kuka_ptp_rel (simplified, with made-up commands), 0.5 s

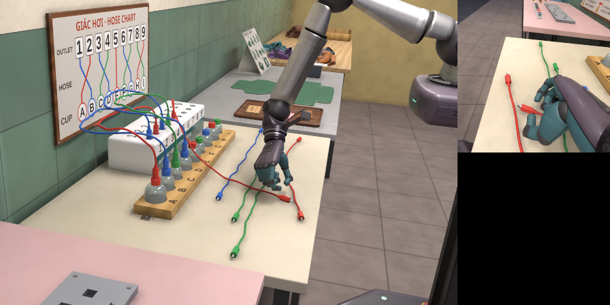R joints -5 73 4 86 -115 -47 70, 461 206 29, -42 17 -89, 38 93 0, 14, tips 17 27 106, 17 67 108, 6 43 74, -10 40 66, -22 39 59. Torso joints 794. Base. Camera 368 1385 566, 19 -92 -35, -97 -23 6

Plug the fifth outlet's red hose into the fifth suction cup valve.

PTP_REL {A1 -0.41, A2 4.09, A3 0.17, A4 -2.85, A5 0.90, A6 0.73, A7 -1.93}
GRIP(13.8)
